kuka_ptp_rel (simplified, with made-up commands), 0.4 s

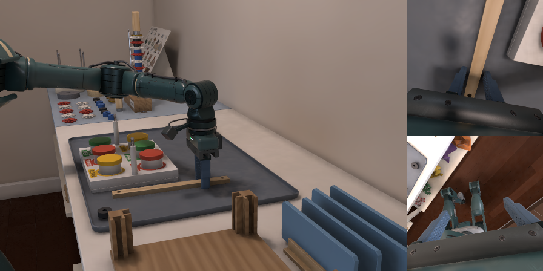R joints 121 50 -74 125 132 -109 85, 269 -175 296, -1 0 -100, 0 -100 0, 110. L joints 77 42 -78 72 80 -90 -119, 559 296 16, -1 0 -100, -54 84 0, 34. Torso joints 254. Base. Camera 860 -734 448, -26 92 -29, 96 27 -2

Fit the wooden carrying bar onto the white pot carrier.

L: PTP_REL {A1 -0.03, A2 -0.01, A3 -0.03, A4 -0.01, A5 0.02, A6 0.01, A7 -0.06}
L: GRIP(12.1)
